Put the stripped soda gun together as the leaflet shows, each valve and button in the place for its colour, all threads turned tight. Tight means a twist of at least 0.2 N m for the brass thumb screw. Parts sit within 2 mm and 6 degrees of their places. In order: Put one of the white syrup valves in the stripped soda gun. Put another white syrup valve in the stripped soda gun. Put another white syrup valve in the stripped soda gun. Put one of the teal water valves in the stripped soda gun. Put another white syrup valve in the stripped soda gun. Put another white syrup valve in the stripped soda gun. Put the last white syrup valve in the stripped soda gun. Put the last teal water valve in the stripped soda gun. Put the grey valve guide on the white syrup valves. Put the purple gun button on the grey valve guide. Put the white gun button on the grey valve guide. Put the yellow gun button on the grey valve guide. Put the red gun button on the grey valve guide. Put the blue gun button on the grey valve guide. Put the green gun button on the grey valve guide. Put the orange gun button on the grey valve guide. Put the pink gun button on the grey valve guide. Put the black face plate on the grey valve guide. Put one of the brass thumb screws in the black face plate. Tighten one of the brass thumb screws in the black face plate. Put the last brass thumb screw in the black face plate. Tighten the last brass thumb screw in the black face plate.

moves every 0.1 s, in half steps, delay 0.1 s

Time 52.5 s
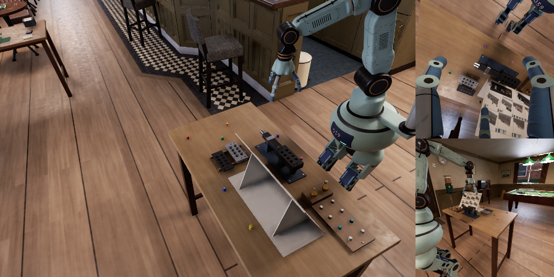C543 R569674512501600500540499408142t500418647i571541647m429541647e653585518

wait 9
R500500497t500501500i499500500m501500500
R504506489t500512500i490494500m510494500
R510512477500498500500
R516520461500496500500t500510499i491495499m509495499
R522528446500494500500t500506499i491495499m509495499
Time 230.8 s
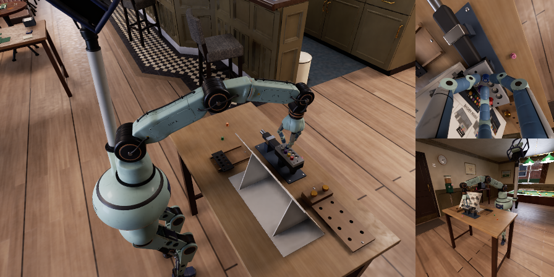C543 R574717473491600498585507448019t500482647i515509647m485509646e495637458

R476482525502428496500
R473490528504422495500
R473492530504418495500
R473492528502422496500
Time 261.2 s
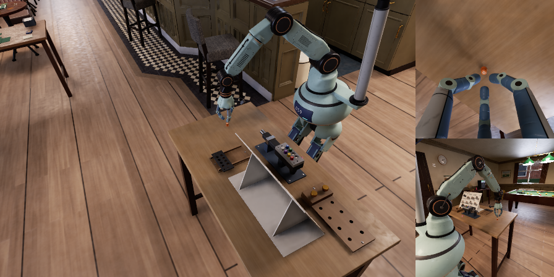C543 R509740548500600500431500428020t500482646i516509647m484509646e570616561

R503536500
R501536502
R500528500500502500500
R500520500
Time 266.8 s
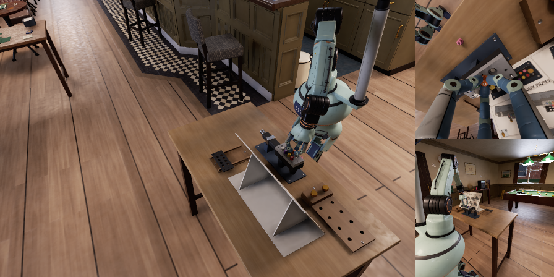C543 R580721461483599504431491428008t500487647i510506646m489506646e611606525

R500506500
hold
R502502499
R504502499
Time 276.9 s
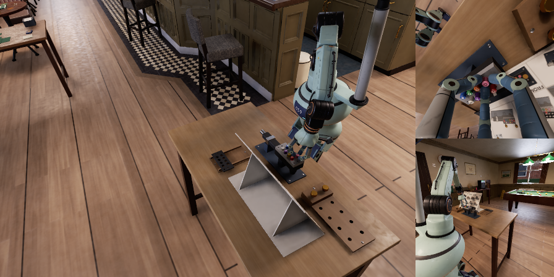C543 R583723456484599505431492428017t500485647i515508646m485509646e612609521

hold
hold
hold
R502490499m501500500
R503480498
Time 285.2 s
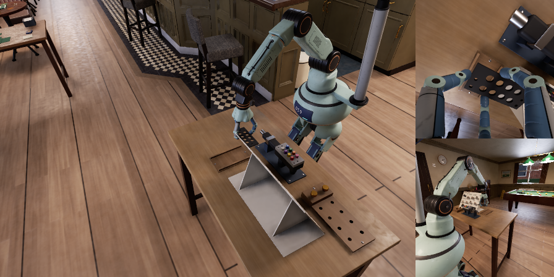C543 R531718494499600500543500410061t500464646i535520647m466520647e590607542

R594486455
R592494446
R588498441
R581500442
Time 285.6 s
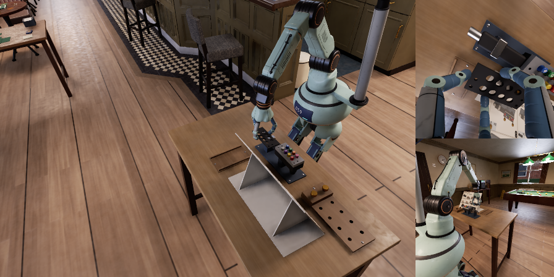C543 R551715484499600500543501410061t500464646i535520647m466520647e599602539

R575500447t500504499i487497497
R568500451
R556502461
R541512472i487497497
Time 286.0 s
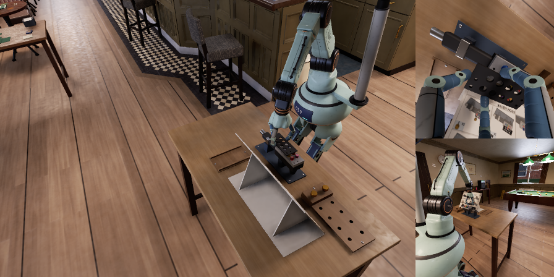C543 R567715473499600501543501410061t500464646i535520647m466520647e604602534

R522522483
R511524492m513497497
R503518498499498498500
R500508500
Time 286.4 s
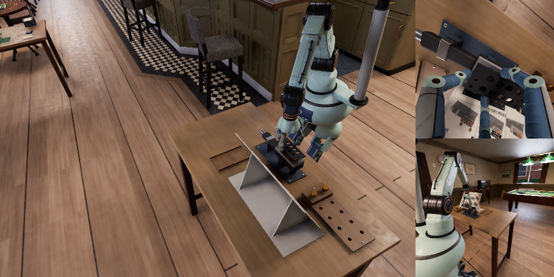C543 R572719470500600500543501410061t500464646i535520647m466520647e604604532

Rt500503499i487497497
hold
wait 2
R498502501
R498504501497502500500t500503500
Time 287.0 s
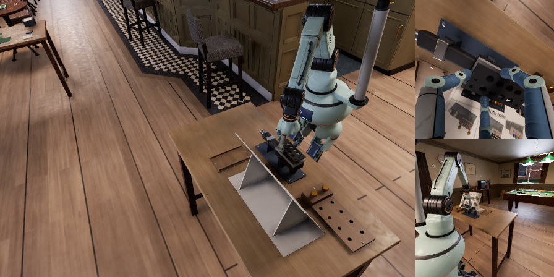C543 R572720470500600500544500410061t500464646i535520647m466520647e604604532

R500504503
R500504503
R498508501
R499512498
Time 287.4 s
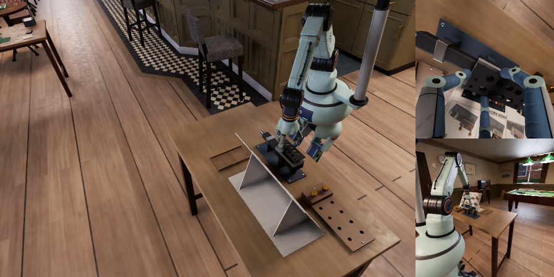C543 R571721470500600499543499410061t500464646i535520647m466520647e604604532

R500514500
R500514500m513497497
R500512500
R500508500
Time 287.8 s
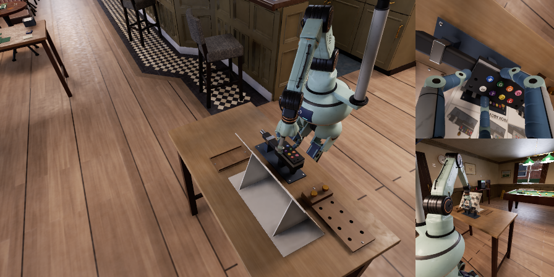C543 R571724470500600499543499410061t500464646i535520647m466520647e603606530

R500504500
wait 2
Rt500502499i490498498m510498498
Rt500501500i497499500m503499500
Rt500499500i501500500m499501500
Rt500497500i503502500m497502500
Rt500495500i504503500m496502500
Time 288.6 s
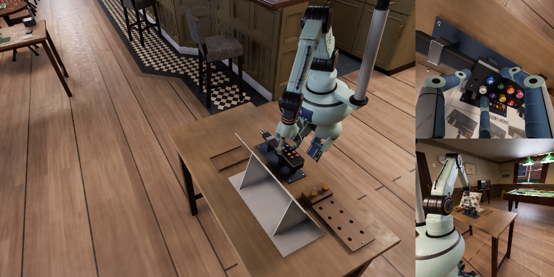C543 R571725470500600499543499410064t500463646i536521647m464521647e603606530

Rt500490500i507504499m493504499
Rt500492500i503502500m496502500
hold
R500498500
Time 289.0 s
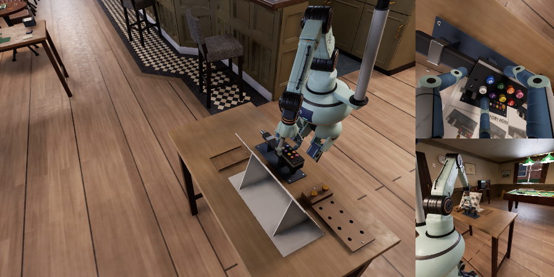C543 R571725470500600499543499410078t500454646i541524647m459524647e603606530

R500490500m501500500
R500480500
R500472500
R501470502
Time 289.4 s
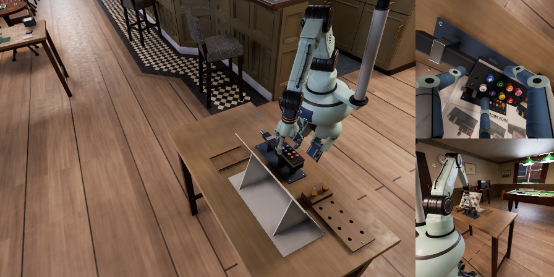C543 R571722470500600499543499410078t500453646i541524647m459524647e604604532

R500478500
R500486500
R500494500
hold
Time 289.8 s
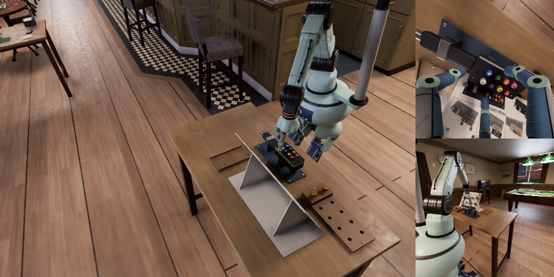C543 R571718470500600499543499410078t500453646i541524647m459524647e605603533

hold
hold
R501490494500492500500t500512500i490494500m510494500
R502482483500480500500
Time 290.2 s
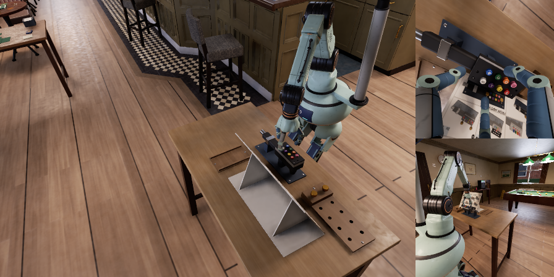C543 R571717470500600499545499411073t500456647i539523647m461523647e605603533

R507486462500462500500t500512500i489494500m510494500
R510496443500446500500t500511500i489494500m511493500
R512500429501434502500t500503500i496497499m505497499
R512500426501428502500t500503500i496498500m504498500
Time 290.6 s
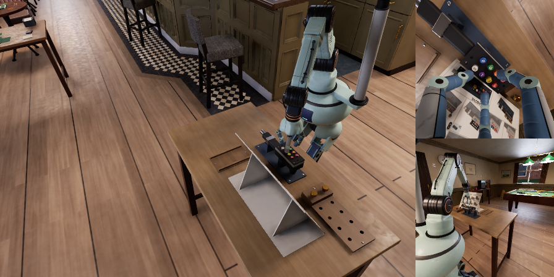C543 R573715459500600499575499434044t500470647i526515647m474515647e605607527

R515500426500428500500t500502500i497498499m503498499
R515502426500428500500t500506499i492495498m507496498
R517504425500428500500t500501499i498499499m502499499
R521508427498428501500t500504499i495497499m505497499
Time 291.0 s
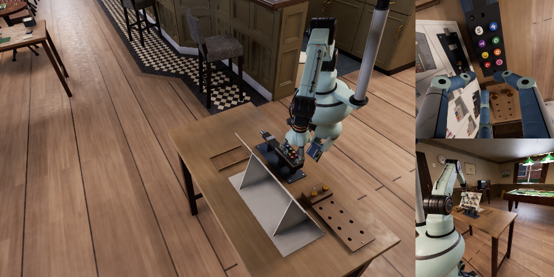C543 R577715443501600500598499482034t500474646i521512645m479513645e605616517

R525512429498428501500t500499501i502501501m498501501
R527516432498428501500
R530522437498430501500
R536526441498428501500
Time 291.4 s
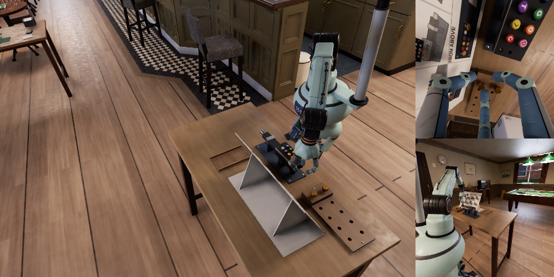C543 R583719428500600500594500535037t500473647i522513646m477513646e608627507

R535528446500432500500
R536530451500438500500
R528530461498450501500
R520526473498462501500
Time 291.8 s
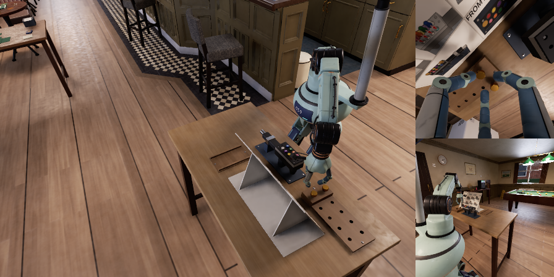C543 R590725418500600501568500573037t500473647i523513646m477513646e611639499

R509522486498476501500
R504516495
R502510499499498498500
hold
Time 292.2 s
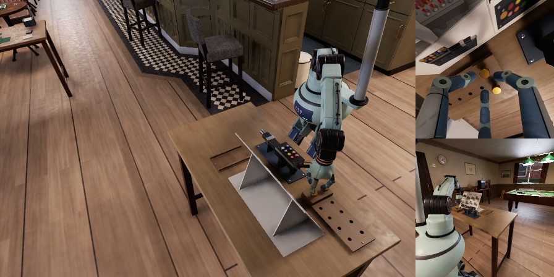C543 R591729416500600500560500580037t500473647i523513646m477513646e612642497

R498500501500500500500
hold
hold
hold
R502514499
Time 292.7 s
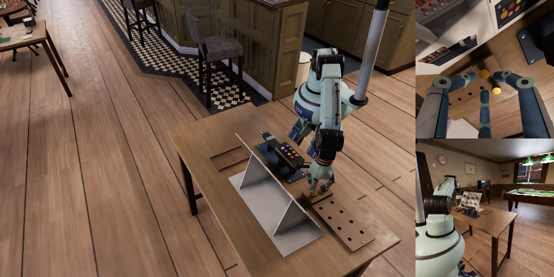C543 R591729416500600500560500580037t500473647i523513646m477513646e612642498

R504528499
R504538499
R502540499
R500532500
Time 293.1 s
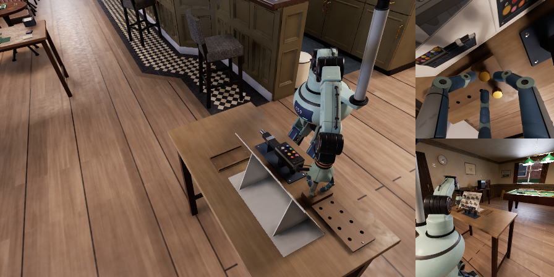C543 R592735416500600500560500580037t500473647i523513646m477513646e612645496

R500518500
R500508500
hold
hold
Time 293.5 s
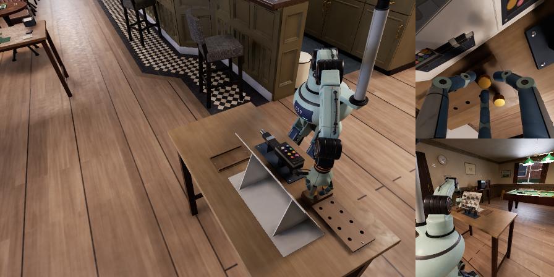C543 R592738416500600500560500580037t500473647i523513646m477513646e612646496

hold
Rt500505500i496498500m504498500
hold
Rt500505500i496498500m504498500
Rt500505500i496498500m504498500
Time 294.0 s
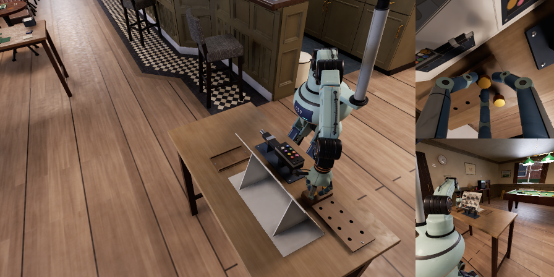C543 R592738416500600500560500580029t500478647i519511646m480512646e612646496

Rt500505500i496498500m504498500
Rt500505500i496498500m504498500
Rt500500499i501500500m504497500
Rt500504498i496497498m504497498
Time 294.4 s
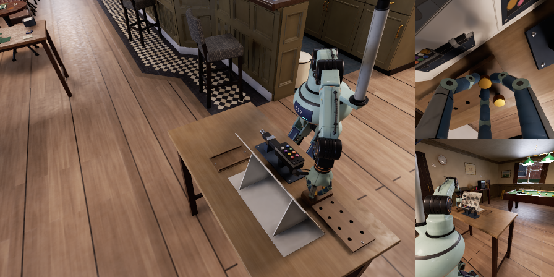C543 R592738416500600500560500580023t500481647i517510647m483510647e612646496

Rt500509496i490494495m509494495
Rm508495495
R500492500
R500480500
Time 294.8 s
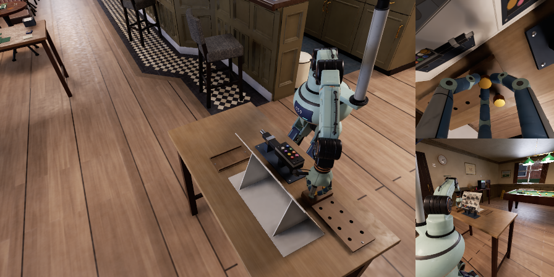C543 R592738416500600500560500580021t500482646i517510646m484510646e612646496

R500464500i491494495m508495496
R500446500
R497432510
R492424529500498500500i490493495m509495495
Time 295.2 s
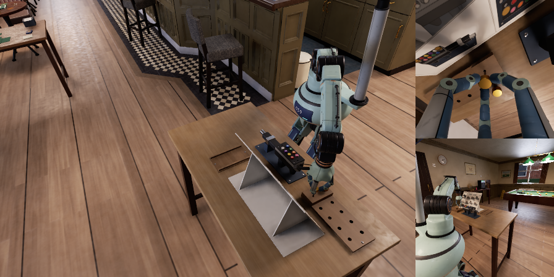C543 R592727417500600500560500580021t500482646i516510646m484509646e612640498

R484430555t500509496
R477448580500496500500i489493495m510494495
R474462589t500510496i488492494m511493495
R475468586502496499500t500511495i487492493m512493494
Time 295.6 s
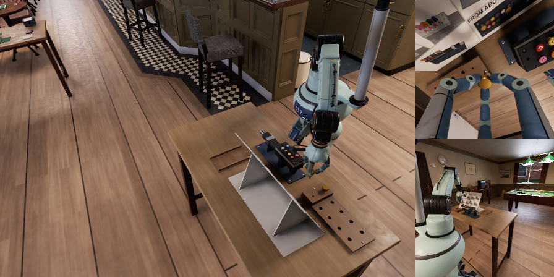C543 R587715432500600499558501582021t500482646i516510646m484509646e610620511

R476474575
R480476567503498500500
R484484555503498500500
R488494541
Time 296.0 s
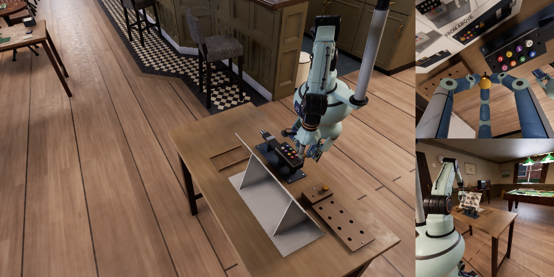C543 R583710446500600499556501583020t500482646i516510646m484509646e609610521

R492504526
R496508511500498500500
R500510503
hold
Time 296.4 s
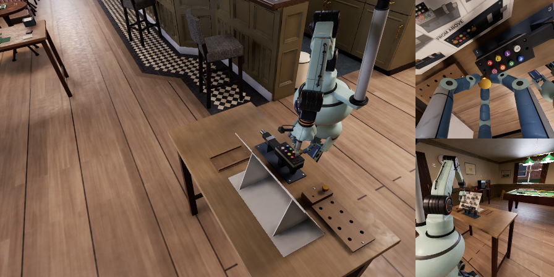C543 R582712450500600499555500583020t500482646i516510646m484509646e609608523

hold
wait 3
R499504498
R500510497
R500512497
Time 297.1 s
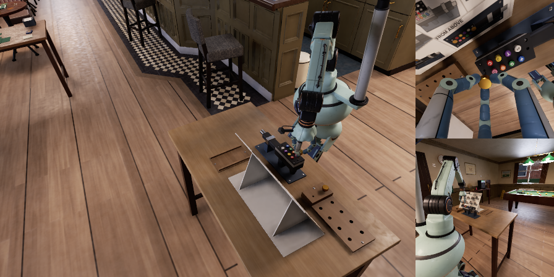C543 R582712450500600500555500583020t500482646i516510646m484509646e608609522

R500510500
hold
R500504500
hold
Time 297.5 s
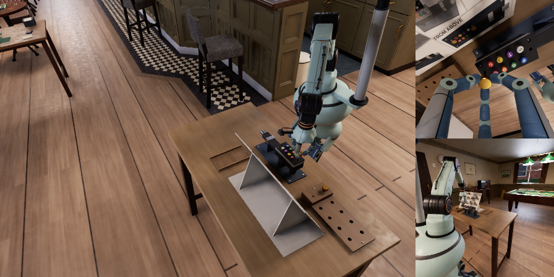C543 R582714450500600500555500583020t500482646i516510646m484509646e608610522

hold
R500506500
R500514500
R500518500
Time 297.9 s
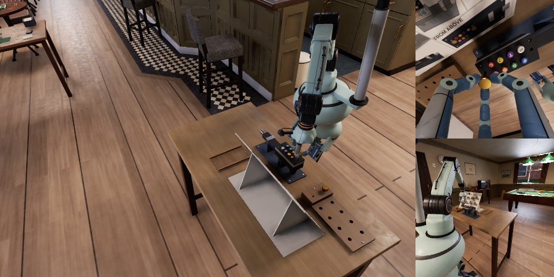C543 R582715450500600500555500583020t500482646i516510646m484509646e608610521

R500520500
R500516500i488491493m512494494
R500512500
hold
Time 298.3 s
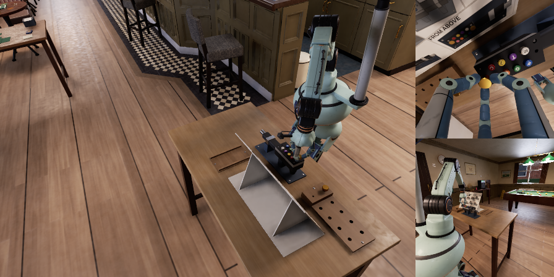C543 R581719449500600500555500583020t500482646i517509646m485509645e608611520

hold
hold
R503504500500544500500t500514493i483490491m514492493
R503504500500588500500t500515493i482489490m515491492
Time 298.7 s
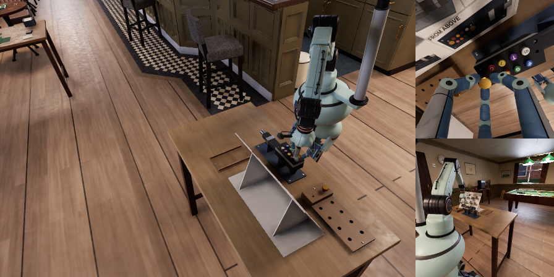C543 R581719449500600499566501575020t500482646i517508646m486509645e608611520

R501504502500604497500i481490490
R501504502500606497500
R501504502500606500500
R503504500500608500500
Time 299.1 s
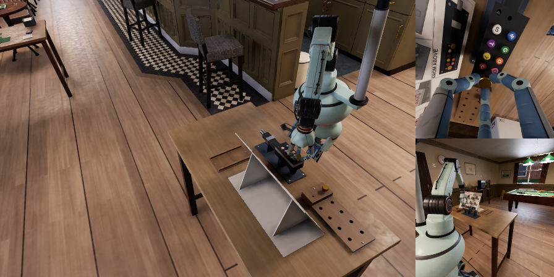C543 R581719449500600500600500508020t500482646i517508646m486509645e608611520

R503504500499608498500
R503504500500610497500
R503504500500606497500
R503504500500606500500
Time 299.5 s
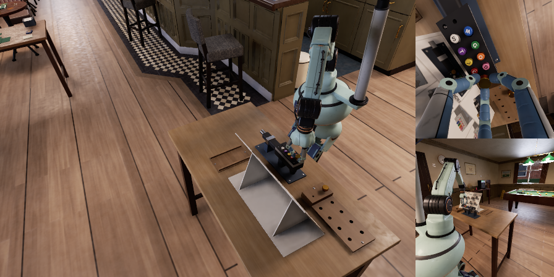C543 R581719449500600500575500434020t500482647i516508646m485509645e607612520

R504504502500608500500
R503504500499606498500
R503504500499606498500
R504504499499608498500
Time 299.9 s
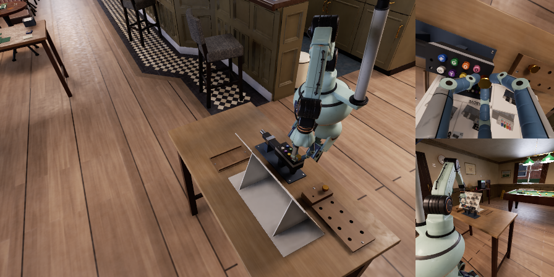C543 R581719450500600500506500400020t500482646i516509646m485509645e608611520

R504504499499608498500t501516492m515490491
R504504499499608498500
R504504499499608498500
R502504499499608498500
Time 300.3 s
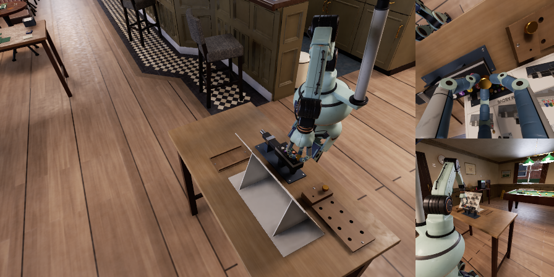C543 R581719450500600500433500425020t500483646i515510646m484509646e608611520

R502504499499608498500
R502504499499606498500
R502504499499608498500
R502504499500608500500
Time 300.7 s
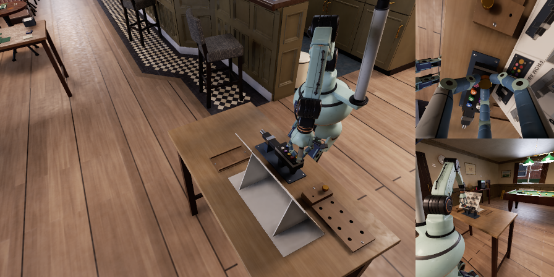C543 R581719450500600500400500495020t500483646i516510646m484509645e607611520

R502504499500608500500
R502504499499606498500
R502504499499608498500
R502504499500606500500
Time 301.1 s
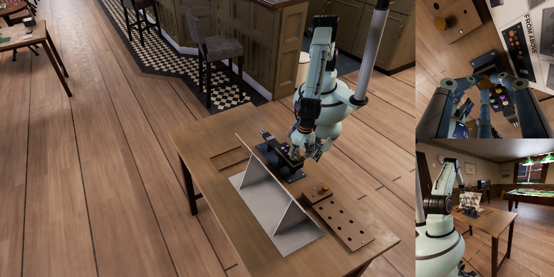C543 R581719450500600500427500568020t500483646i516510646m485509645e607612520

R503504500500608500500
R503504500499602498500
R503504500499562498500
R503504500500524500500
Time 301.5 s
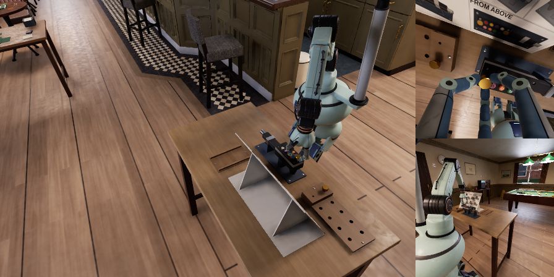C543 R581719450500600499484501599020t500483646i516509646m485509645e607611520

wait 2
Rt501511495i486491493m511493495
Rt500504499i495497498m504497499
Rt500499500i501500500m499500500
Rt500497500i502502500m497501500
R500504500t500496500i503502500m496502500
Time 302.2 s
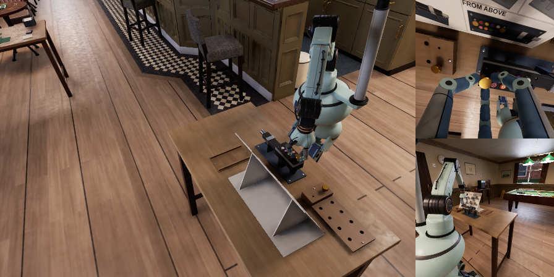C543 R582719450500600500486500599024t500480647i519510646m484510645e608612520

hold
Rm499501500
Rt500498500m499501501
R500500500500492500500t500498500m498501501
R500500500500454500500t500498500i501501500
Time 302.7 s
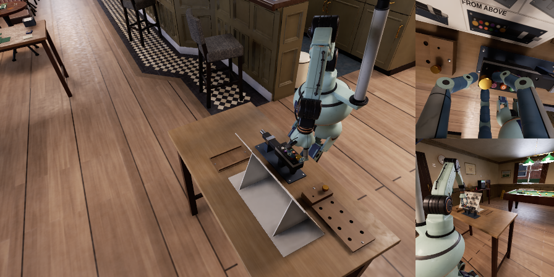C543 R582719450500600500485500599030t500477647i521512646m481512646e608612520

R500500500500412500500m498500500
R500500500501392502500
R500500500501388502500m499500500
R500500500500390500500
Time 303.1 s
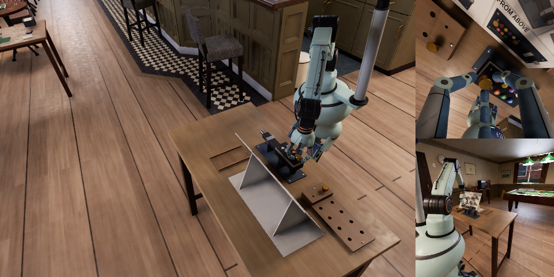C543 R582719450500600500429500570033t500475647i522513646m479512646e608612520

R500500500500388500500
R500500500501390502500
R500500500501388502500
R500500500502390499500
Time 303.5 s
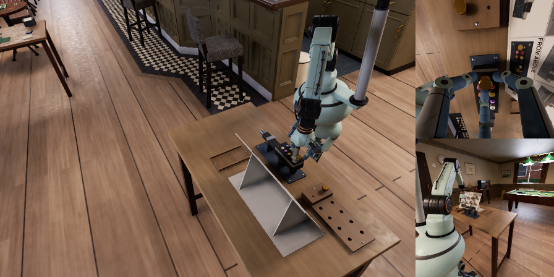C543 R582719450499600500400499495033t500475647i522513646m479512646e608611520

R500500500502390499500
R500500500500386500500
R500500500501390502500
R500500500501390502500
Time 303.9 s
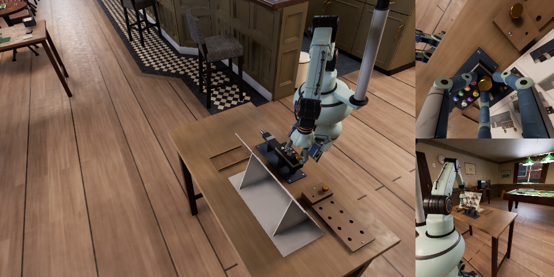C543 R582719450500600500437500422033t500475647i522513646m479512646e608612520

R500500500500390500500
R500500500500390500500
R500500500501388502500
R500500500501390502500
